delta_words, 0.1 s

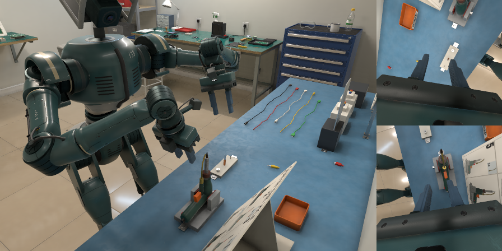R -7 443 652, 25 91 33, 81 -1 -59, 34. L 118 405 868, 21 94 -28, -87 31 39, 44. Base. Camera 1477, 0 47 88, 100 0 0

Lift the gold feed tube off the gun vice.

R right 15 down 29 away 5 tipaway 0 L left 1 tipaway 6 cw 27 tipright 8
